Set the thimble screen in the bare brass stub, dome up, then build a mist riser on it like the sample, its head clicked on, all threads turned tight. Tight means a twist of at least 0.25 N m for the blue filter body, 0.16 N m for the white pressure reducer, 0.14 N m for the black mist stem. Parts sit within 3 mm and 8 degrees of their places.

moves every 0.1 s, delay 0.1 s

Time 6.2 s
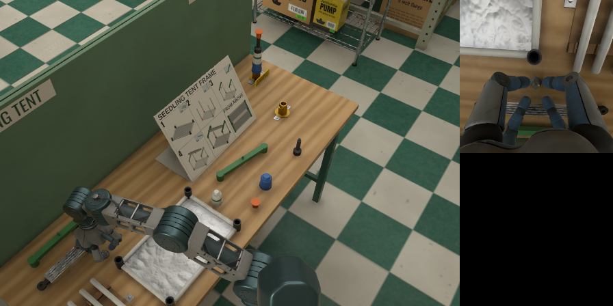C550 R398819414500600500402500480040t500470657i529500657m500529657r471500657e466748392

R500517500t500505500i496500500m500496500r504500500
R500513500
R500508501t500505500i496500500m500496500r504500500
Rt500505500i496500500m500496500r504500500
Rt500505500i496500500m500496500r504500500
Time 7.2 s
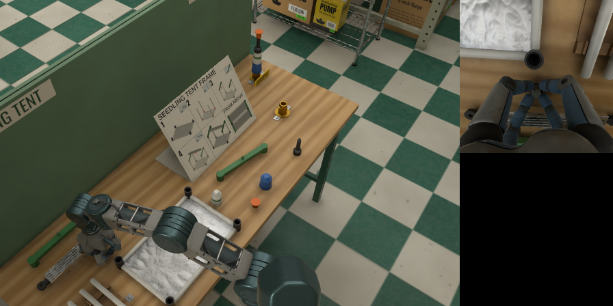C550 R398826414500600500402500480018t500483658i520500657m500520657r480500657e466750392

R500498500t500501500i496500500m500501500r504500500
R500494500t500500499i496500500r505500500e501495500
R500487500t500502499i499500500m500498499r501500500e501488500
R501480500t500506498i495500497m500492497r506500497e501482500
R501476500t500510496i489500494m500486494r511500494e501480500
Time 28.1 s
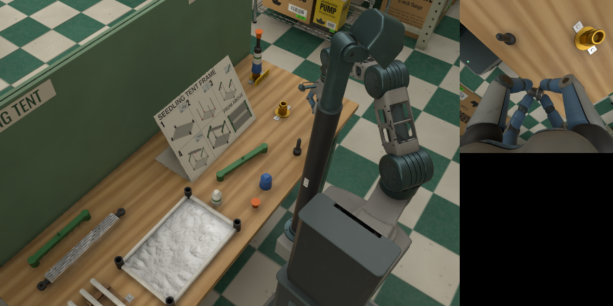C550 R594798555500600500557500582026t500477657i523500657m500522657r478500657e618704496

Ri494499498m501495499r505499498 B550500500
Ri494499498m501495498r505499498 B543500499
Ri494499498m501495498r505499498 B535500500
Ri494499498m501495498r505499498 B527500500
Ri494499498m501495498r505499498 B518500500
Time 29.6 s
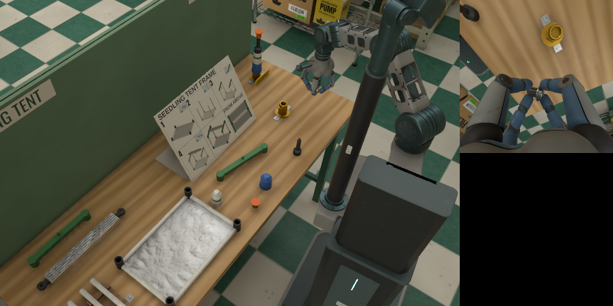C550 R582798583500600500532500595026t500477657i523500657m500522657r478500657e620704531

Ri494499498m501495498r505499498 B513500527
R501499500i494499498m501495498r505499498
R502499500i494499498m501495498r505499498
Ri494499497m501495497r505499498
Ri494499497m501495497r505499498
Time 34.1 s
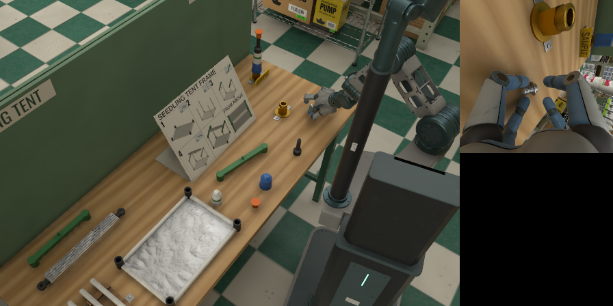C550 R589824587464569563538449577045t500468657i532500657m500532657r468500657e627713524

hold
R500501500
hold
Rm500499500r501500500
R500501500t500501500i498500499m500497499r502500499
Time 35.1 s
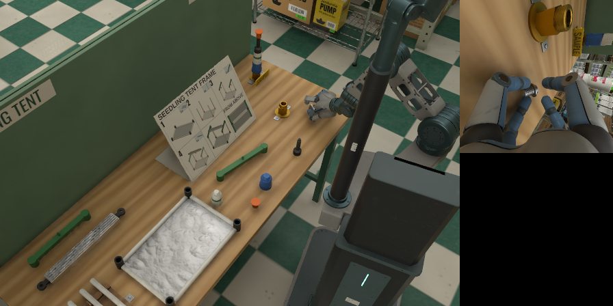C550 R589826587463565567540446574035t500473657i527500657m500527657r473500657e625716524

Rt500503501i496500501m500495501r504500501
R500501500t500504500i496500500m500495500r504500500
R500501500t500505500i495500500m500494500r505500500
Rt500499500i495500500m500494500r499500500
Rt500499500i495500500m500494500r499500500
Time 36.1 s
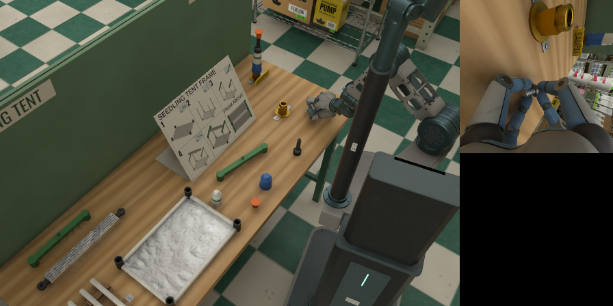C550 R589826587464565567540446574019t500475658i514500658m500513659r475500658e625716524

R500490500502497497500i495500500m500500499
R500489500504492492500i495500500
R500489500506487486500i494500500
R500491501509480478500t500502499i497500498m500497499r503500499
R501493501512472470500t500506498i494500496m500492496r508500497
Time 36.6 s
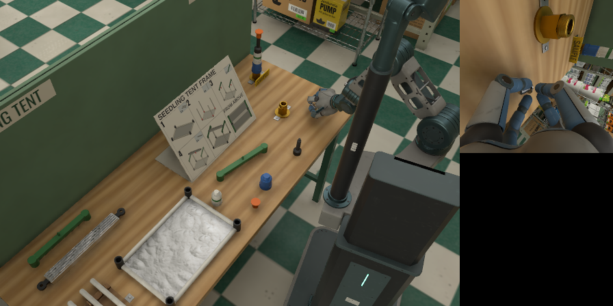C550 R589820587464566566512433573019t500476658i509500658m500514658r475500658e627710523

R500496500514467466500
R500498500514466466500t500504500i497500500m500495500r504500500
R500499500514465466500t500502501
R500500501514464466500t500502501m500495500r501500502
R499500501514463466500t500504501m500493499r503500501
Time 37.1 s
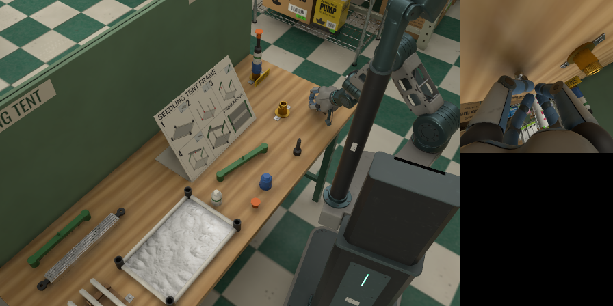C550 R589820587466571562431437535012t500482657i509500659m500512659r482500657e627707524

R500501501513463467500t500504500r504500500
R500501500513462467500t500505500r505500500
R500501500513461468500t500505500r505500500
R500502500513461468500t500505500r504500500
R500503500512461469500t500506499r505500500
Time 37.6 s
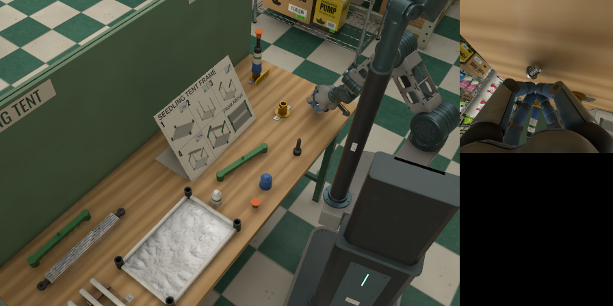C550 R589820587469576557408490463006t500487658i510500659m500512660r487500658e628705526

R499504500512460470500t500507499m500495497r505500500
R500504501512460470500t500507499i497500498r506500500
R501505501510464474500t500504498i495500497m500493496r504500498
R500504500508471479500t500507496i492500495m500489494r508500496
R500503499505482487500m500490495
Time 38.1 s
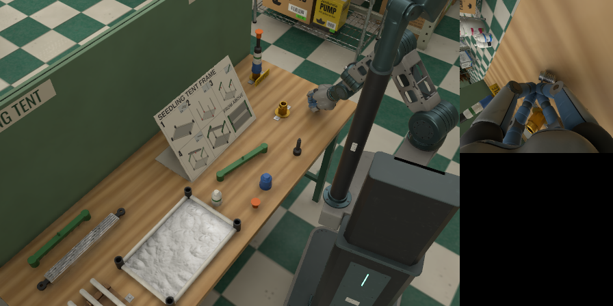C550 R589823587471580552453535419004t500489659i510500659m500512660r489500659e627706527

R500501500502492495500i492500496
Rt500506497
Ri493500496
R500500500
hold
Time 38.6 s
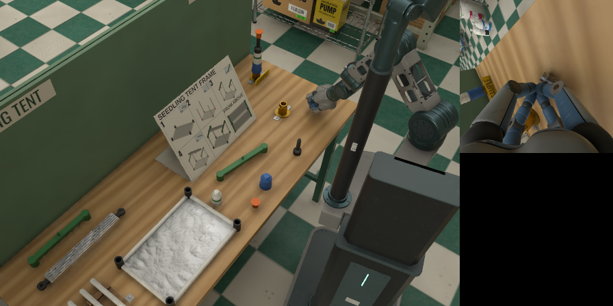C550 R589823587471581551466541416003t500489659i510500658m500511660r489500658e627706528

Rt500505497r507500496
Rm500491495
R502496499496504499500t500502497i497500497m500495496r503500497
R504490499490510498500t500492499i509500499m500507498r493500499
R507487499483518497500t500482500i520500500m500518499r483500500
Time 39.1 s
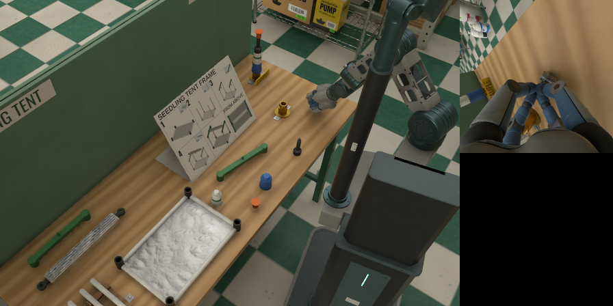C550 R590821586475584548461536415007t500487657i511500657m500513658r488500657e628704527

R511488498478525495500t500481500i522500500m500520499r481500500
R511492498479526493500i516500500
R508498498483522493500
R505501499489514495500t500499500i502500500m500502500
R503501500495506498500
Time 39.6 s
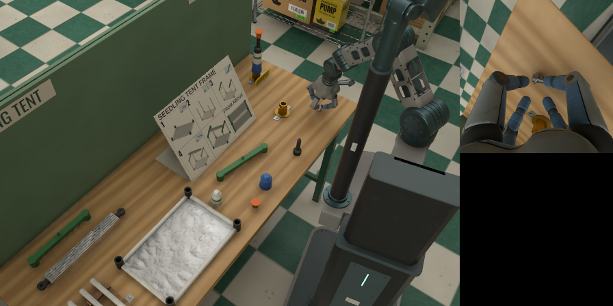C550 R595819585498597524432516429045t500468657i532500658m500532658r470500657e625702530

R501500500499502499500t500501500
Ri499500500m500499500
hold
R502503500500505500500i499500500m500499500
R504508501500514500500
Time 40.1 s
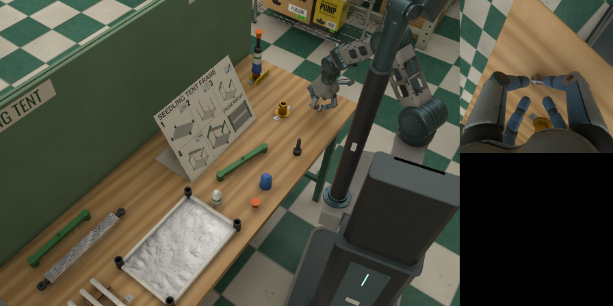C550 R596819585500597523429516432043t500469657i531500658m500531658r469500657e624702531

R504513503500515500500e494511506
R503515504500511500500
R503514503500506500500
R501512502
R500508502
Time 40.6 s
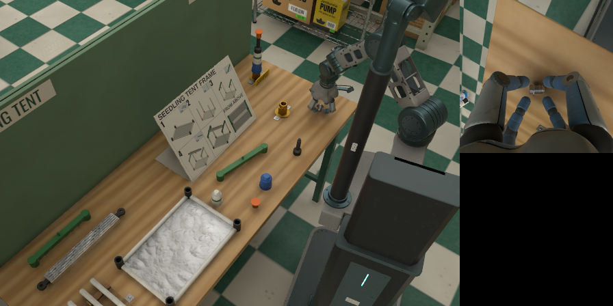C550 R597826586504597522418516445043t500469657i531500658m500531658r469500657e621707534

R500504501t500501500i499500500m500498500r501500500
R500502501t500505500i495500500m500495500r505500500
Rm500495500
Rt500505500i495500500m500495500r505500500
R501501500t500505500i495500500m500495500r505500500
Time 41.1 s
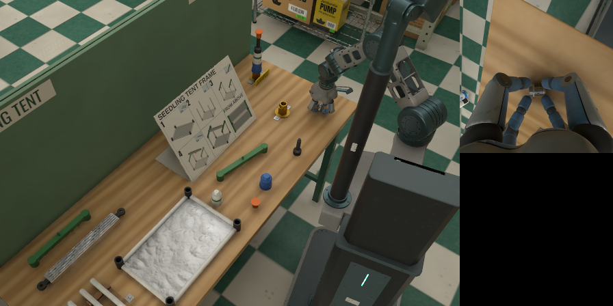C550 R597827587504597522418516445033t500474657i526500657m500526657r474500657e620708535

Rt500505500i496500500m500495500r505500500
Rt500505500i496500500m500495500r505500500
Rt500502499i499500499m500498499r502500499
Rt500504498i494500497m500494497r506500497
hold
Ri495500498
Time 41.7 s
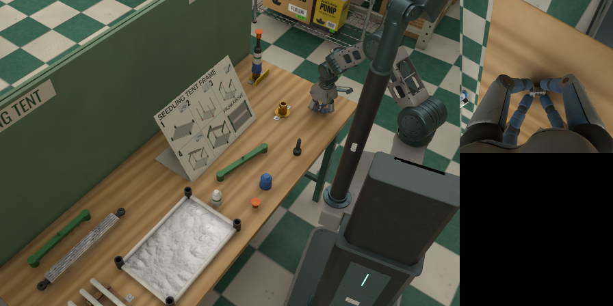C550 R597827587504597522418516445026t500477658i523500657m500523657r477500658e620708535

Rm500495498
hold
hold
R500500501495507501500
R500499503489514503500
R499499506484520506500
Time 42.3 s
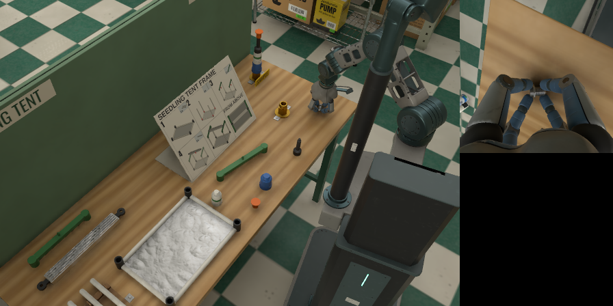C550 R597827587504599515413511452026t500477657i523500657m500522657r477500657e621709537

R500499507482525508500
R502499507481527510500
R503499506482527512500r502500499
R505500505483527515500
R506500504484527517500t500502499i497500499m500497499r502500499
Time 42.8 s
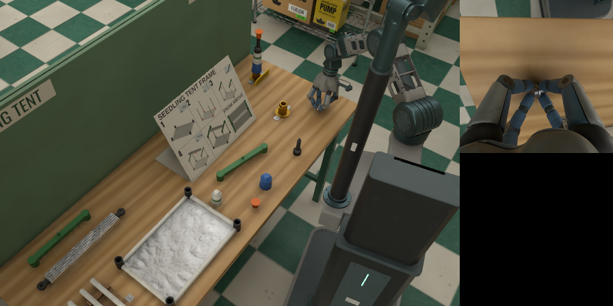C550 R598827589484597484401484499021t500480656i520500656m500520656r480500656e631717550

R507501504486527518500r502500500
R507501502488527519500
R507500500490527521500
R507500499492527521500
R507499499495523519500
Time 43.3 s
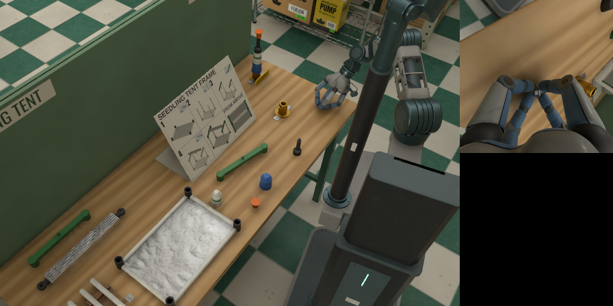C550 R600827590444581483424459550020t500480656i519500656m500519656r481500656e650724556

R505499498497518515500
R502499499498510509500
Rt500501500i499500500m500498499r501500499
hold
hold
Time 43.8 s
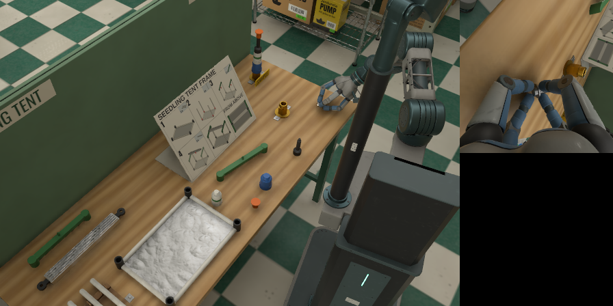C550 R601826590431572490440451563020t500480656i520500656m500519656r481500656e657727556

R500501500501500495500m500499500
R500502500502500490500
R499501499502500487500
R499501500502500487500t500500499r501500500
R501500500501500487500t500499500i499500500m500499500r500500501
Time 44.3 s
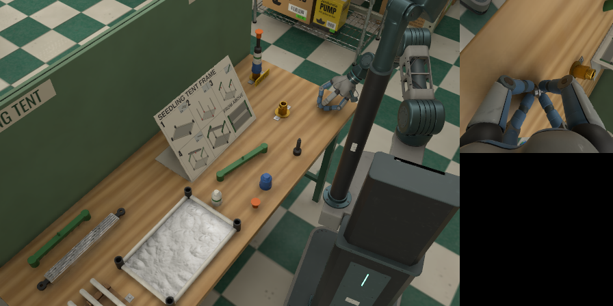C550 R601827590444583493432460562020t500481656i520500656m500520657r481500656e650719554

R502499500501500488500i501500500m500500499r499500500
R501499500501500490500r499500500
R500500500501500492500r500500499
R500501500501500495500i499500500m500499500
hold
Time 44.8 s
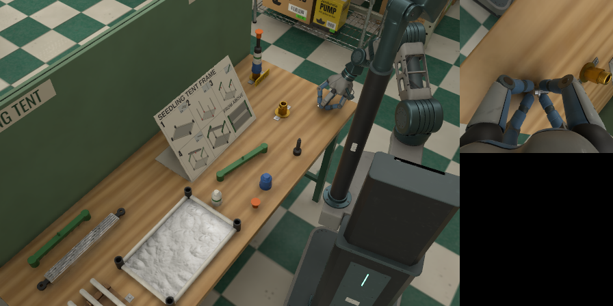C550 R602827590458591495427470561022t500480656i521500656m500521656r481500656e644714551

hold
hold
Ri498500499
Rm500498499
Rt500498500i500500499m500500499r498500500
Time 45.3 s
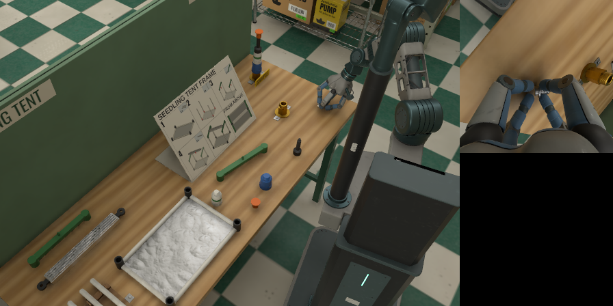C550 R602827590458591495427470561022t500480656i521500657m500521657r481500655e644714551

hold
R500500500
Ri500500499
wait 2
R502500500
R504501500
R506501501
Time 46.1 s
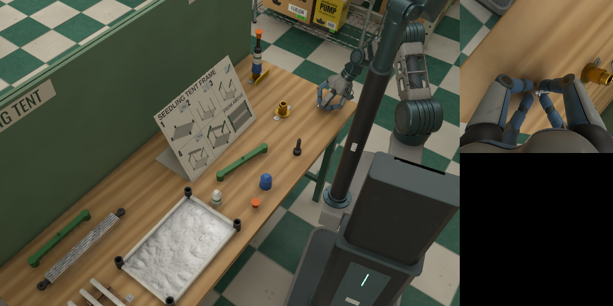C550 R602827590458591495427470561024t500478656i522500655m500522656r479500655e644714551

R507500501i500500501
R507500501
R506500501
R505500501m500499500
R504501500
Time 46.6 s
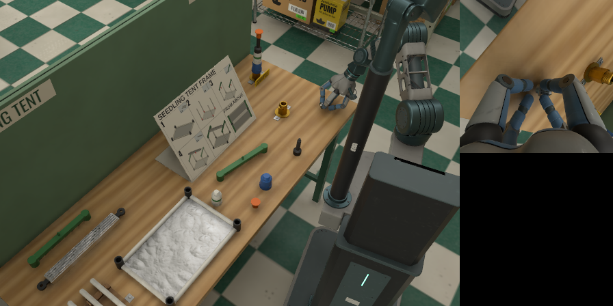C550 R606827591458591495427470561025t500478656i523500656m500522656r479500655e646714551

R502501500
R501500500
Rt500499501
Rm500500501
hold
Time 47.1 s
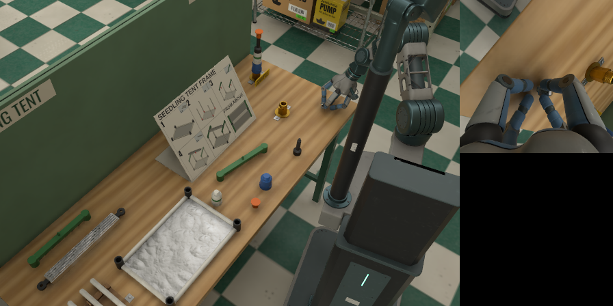C550 R607827591458591495427470561024t500479656i523500657m500522656r479500655e647714551

R500501500500500499500i499500499
R501501500500500496500m500499500
R503500500501500492500
R504500500502500488500m500499499
R503500500502500487500
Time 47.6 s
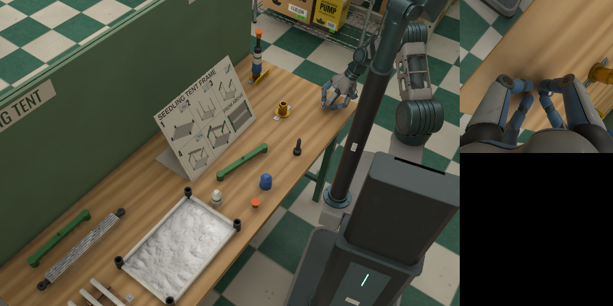C550 R608827591466594496425475561024t500478657i522500656m500522657r479500655e643711549

R502500501501500488500
R501500501501500489500t500492500i508500501m500508500r493500501
R500498500502500489500t500491500i512500501m500512500r490500501
R499496499502500488500t500492501i509500502m500511501r491500502
R498496500502500487500i505500501m500506501r494500501
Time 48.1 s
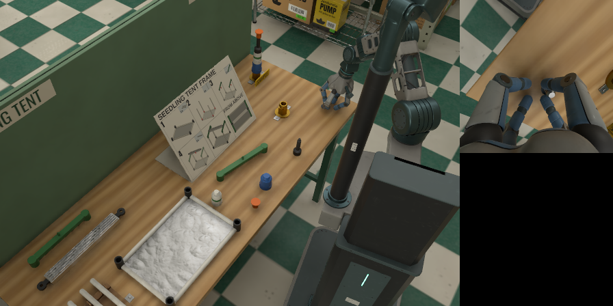C550 R609827591486599499421490561039t500471657i530500657m500529656r472500656e633708546

R498497500501500487500
R499498500501500492500t500499500
Rr499500500
hold
hold
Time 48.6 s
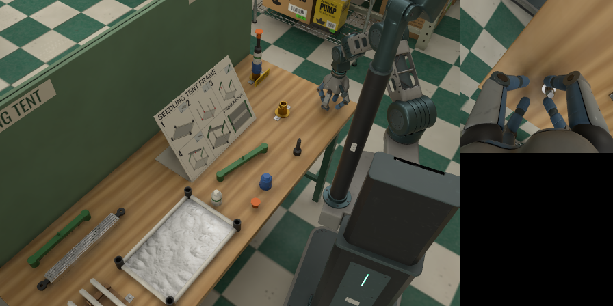C550 R609826591500600500420500560046t500468658i532500657m500533657r468500657e627708545

R495500499m500499500
R491500499
R487500498
R486500498t500505500i495500500m500495500r504500500
R490499498
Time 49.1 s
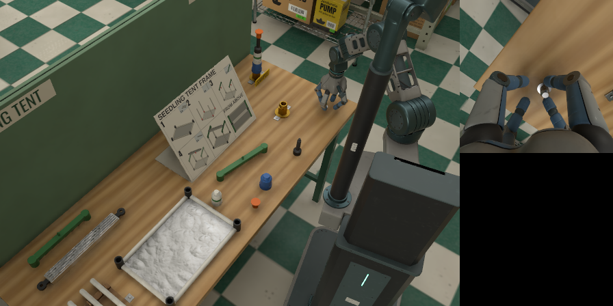C550 R605826590500600500420500560045t500468658i532500657m500532657r468500657e624708545

R494499499t500505500i495500500m500495500r504500500
R497500500t500505500i495500500m500495500r504500500
Rt500505500i495500500m500495500r504500500
Rt500505500i495500500m500495500r504500500
Rt500505500i495500500m500495500r504500500
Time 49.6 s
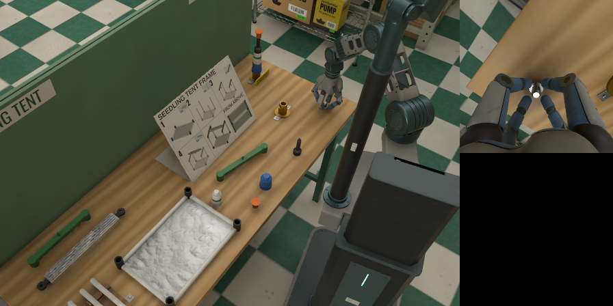C550 R603826590500600500420500560028t500477658i524500657m500524657r474500657e623708545

Rt500505500i495500500m500495500r504500500
Rt500506500i495500500m500495500r504500500
Rt500506500i495500500m500495500r505500500
Rt500506500i495500500m500495500r505500500
Rt500500499i495500500m500500499r505500500
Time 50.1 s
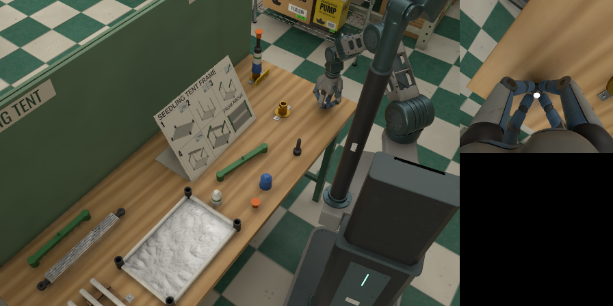C550 R603826590500600500420500560016t500483658i518500658m500518658r479500657e623708545

Ri500500499m500500499r505500500
Rr505500500
Rt500506498i493500497m500493497r504500497
Rt500509497i487500495m500488495r509500495
Rt500509497i486500494m500487495r509500494
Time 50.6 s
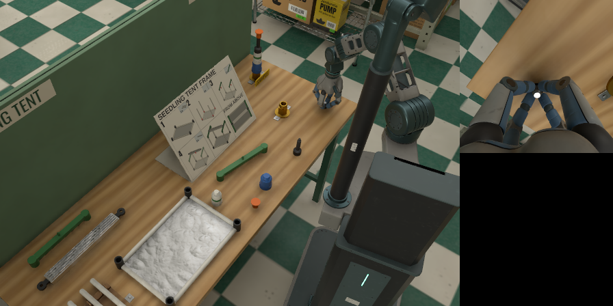C550 R603826590500600500420500560014t500485657i517500658m500518657r484500657e623708545

Rr510500495
R500496500
R500491500m500488494r509500495
R498483499
R495474499
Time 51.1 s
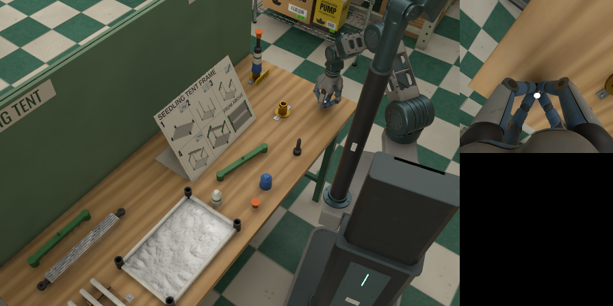C550 R603823590500600500420500560013t500486657i516500658m500517658r484500657e623706543

R483471497
R467474494
R453480492t500510496i485500493m499486493r511500495
R445486491t500511495i484500492m499484492r512500494
R443490491t500508496i487500494m499488494r508500496
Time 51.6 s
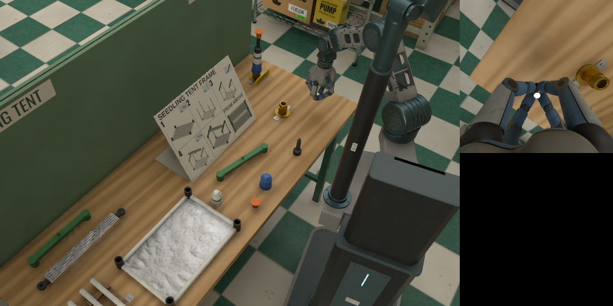C550 R587810587500600501420499560012t500486658i516500658m500517658r484500657e614702537

R443492490m499488494
R448495491t500509495i486500493m499486493r510500495
R457499493t500508496i487500494m499488494r508500496
R470502495m499488494
R483505497m499488494
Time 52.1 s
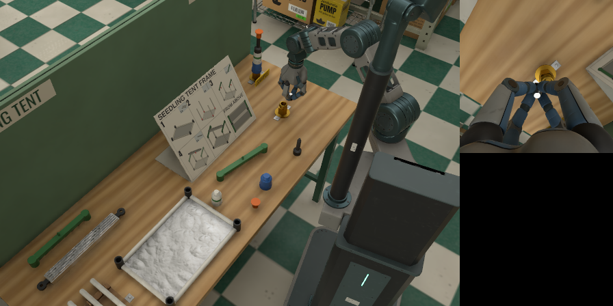C550 R560808583500600500420500560012t500486657i516500658m500517658r484500657e599705535

R493505499m499487494
R498503500i487501493m499487494r508501496
Ri487501493m499487494r508501496
Ri487501493m498487494r507501497
Ri487501493m498487494r507501497
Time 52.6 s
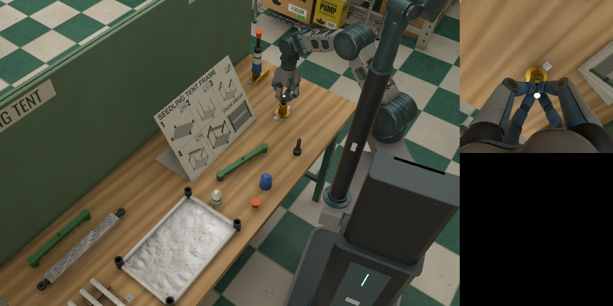C550 R557809582500600500420500560013t500486657i516500658m500517658r484500657e597706536

R501502500m498487494r507501497
R501507499i487501494m498487494r508501497
R501509499i487501494m498487494r508501497
R501508499i487501494m498487494r508501497
R501507500i487501493m498487494r507501496
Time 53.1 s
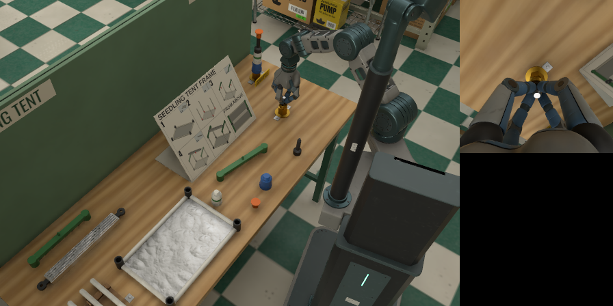C550 R557812582500600500420500560013t500486657i516500658m500517658r484500657e597707536

R500506500i487501493m498487493r507501496
R500504500i487501493m498487493r507501496
Rt499509496i487501493m498486493r508501496
Rt499510495i485501492m498485492r510501495
Rt499511494i484501491m497483491r511501494
Rt499511494i483501491m497483491r512501494
Rt500506497i491501496m499491496r506501497
R500501500t500500501i501500500m500501500r499500500
Rt500498500i502500500m500502500r497500500
Rt500496500i504500500m500504500r496500500
